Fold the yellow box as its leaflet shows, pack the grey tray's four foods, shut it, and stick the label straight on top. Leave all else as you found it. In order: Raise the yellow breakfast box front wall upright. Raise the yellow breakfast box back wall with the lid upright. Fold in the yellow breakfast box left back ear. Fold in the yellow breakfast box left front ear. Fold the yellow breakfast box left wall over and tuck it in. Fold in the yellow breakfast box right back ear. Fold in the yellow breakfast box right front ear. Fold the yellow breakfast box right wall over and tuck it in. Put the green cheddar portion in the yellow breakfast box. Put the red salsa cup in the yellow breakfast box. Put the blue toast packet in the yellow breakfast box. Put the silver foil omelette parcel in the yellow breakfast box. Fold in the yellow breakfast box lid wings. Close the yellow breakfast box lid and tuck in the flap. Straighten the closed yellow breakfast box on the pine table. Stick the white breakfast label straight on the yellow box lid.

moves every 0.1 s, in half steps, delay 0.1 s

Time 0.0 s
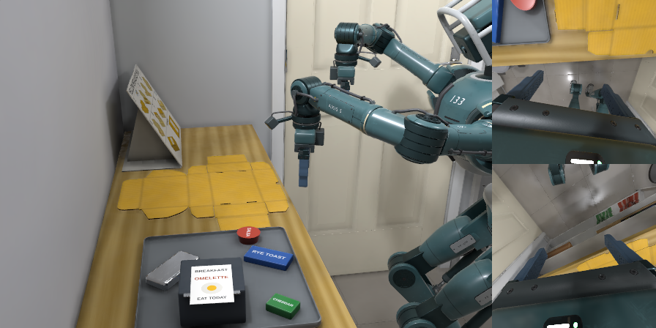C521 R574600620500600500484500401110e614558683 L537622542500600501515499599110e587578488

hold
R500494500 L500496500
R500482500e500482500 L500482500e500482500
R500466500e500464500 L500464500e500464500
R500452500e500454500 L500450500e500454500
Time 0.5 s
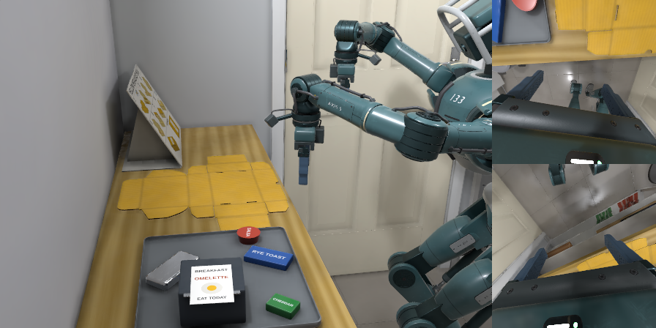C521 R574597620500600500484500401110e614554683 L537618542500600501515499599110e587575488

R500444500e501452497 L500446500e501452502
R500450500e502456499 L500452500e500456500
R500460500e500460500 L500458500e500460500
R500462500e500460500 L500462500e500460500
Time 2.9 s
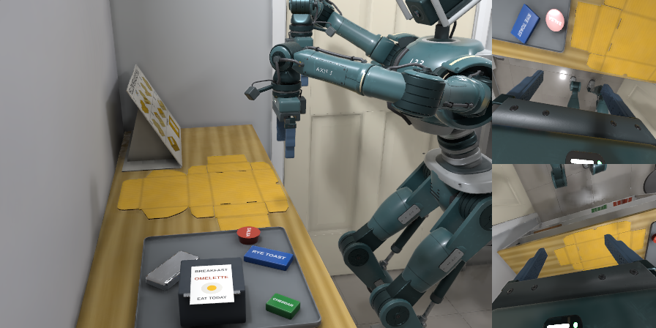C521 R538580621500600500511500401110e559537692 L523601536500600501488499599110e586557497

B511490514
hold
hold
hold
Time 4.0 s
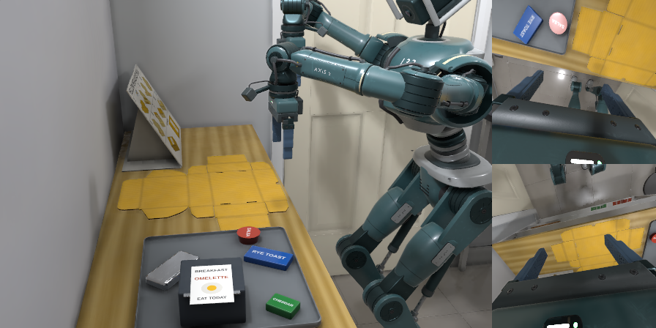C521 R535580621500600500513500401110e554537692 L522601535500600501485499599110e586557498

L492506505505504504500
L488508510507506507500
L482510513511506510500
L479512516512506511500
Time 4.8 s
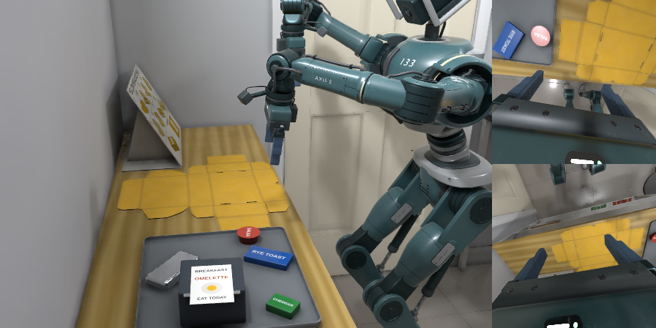C521 R535580621500600500513500401110e554537692 L514605540485598515496484599110e587563496

L464508525519512526500
L459504526519512530500
L458502524519512533500
L457496522520512535500
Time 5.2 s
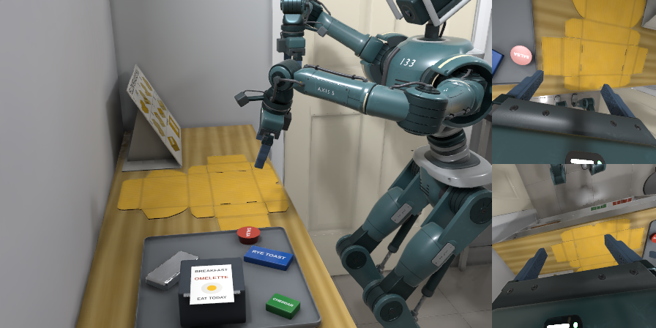C521 R535580621500600500513500401110e554537692 L506606545468590530509472595110e589568494

L456490520519510538500
L456484516519510542500
L455478512517510546500
L455470504513508551500
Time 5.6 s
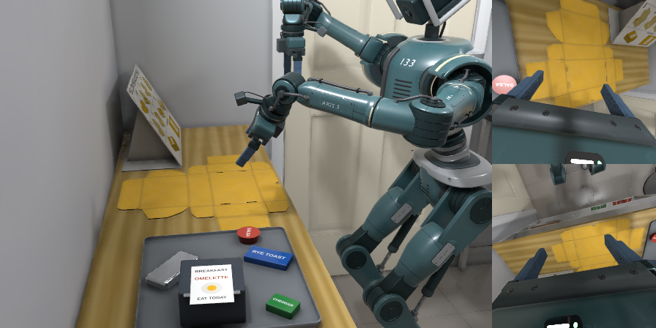C521 R535580621500600500513500401110e554537692 L497604549448573544526464590110e592574491

L455462500509506556500
L456456494505506561500
L458450489497504566500
L459442488483504574500
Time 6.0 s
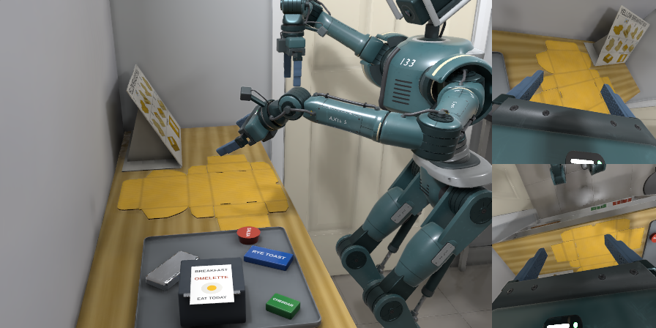C521 R535580621500600500513500401110e554537692 L488596549425544550543475587110e596580489

L464434495467508582500
L469434507449510589500
L478440525438510586500
L487450543434512579500
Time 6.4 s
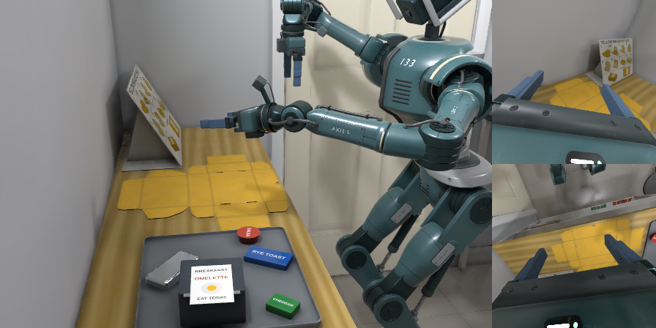C521 R535580621500600500513500401110e554537692 L481583549413509548548528583110e595584490

L495458555431512574500
L501466566430512572500
L509474575430514572500
L517482584428516574500e470504524
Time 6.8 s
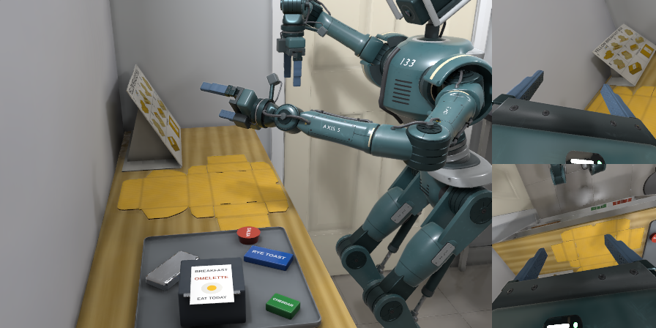C521 R535580621500600500513500401110e554537692 L480575561418489557523584549110e589584494

L524490587430518572500e470502524
L530504592428520574500e471504525
L534512592428520574500e473498524
L540526590430524572500e472500527
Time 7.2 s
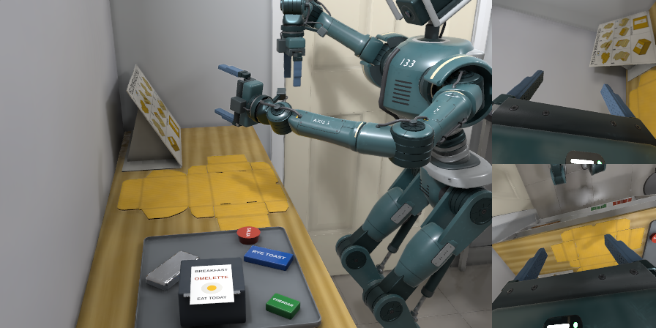C521 R535579621500600500513500401110e554537692 L485573580435484575475597499110e583584499

L544538588431526571500
L545552583433528573500
L545562576433532573500e473498529
L543570565431534571500e475498528
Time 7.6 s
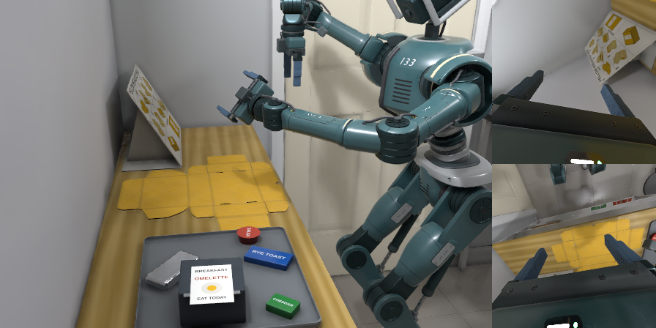C521 R535580621500600500513500401110e554537692 L494582598457497590428561467110e578584505

L540578555432534569500e477494527
L534582543435534567500e478492525
L526586531436536564500e478492528
L519588519437538561500e477496531
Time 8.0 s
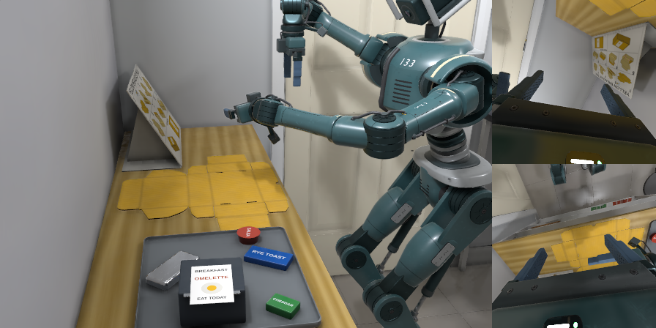C521 R535580621500600500513500401110e554537692 L502599609475526593404502474110e573583511

L513588509439538557500e480496529
L507584500440538554500e482498528
L498576489440536552500e482496528
L492572479441536549500e484492524
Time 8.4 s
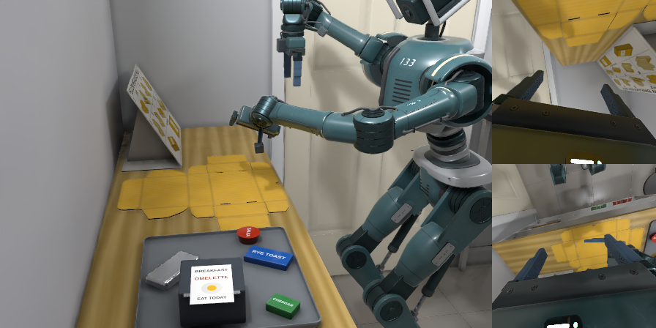C521 R535580621500600500513500401110e554537692 L505617610483557580410458510110e569583516

L486564474442536546500e482490528
L479554471444534542500e485492526
L474544467445532540500e487492525
L473538465447528536500e487496525
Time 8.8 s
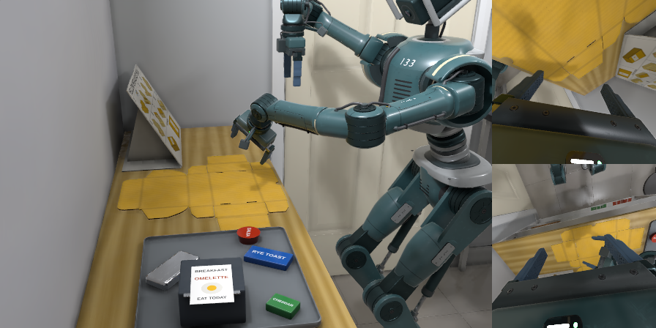C521 R535579621500600500513500401110e554537692 L501630604478580556435446553110e566581522

L470526464450526534500e487498525
L469518465453524530500e491494520
L467512466455522526500e489494524
L468506468457522525500e491492520
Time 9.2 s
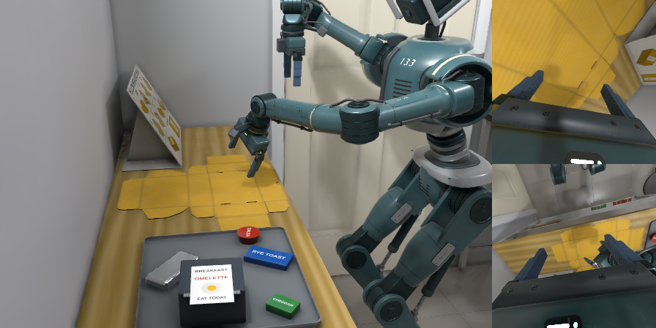C521 R535580621500600500513500401110e554537692 L495635597467589530459458581110e564580526

L470500471460520523500e495496515
L473496472463516521500e493496516
L475494475468512517500e496496512
L476492480472512515500e496498512
